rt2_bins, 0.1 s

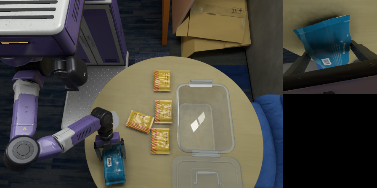R 646 301 46, 56 9 -82, -16 99 0, 110. Camera 773 517 1209, -38 -7 -92, -3 100 -6

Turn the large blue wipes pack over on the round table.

0 128 128 122 128 128 128 0
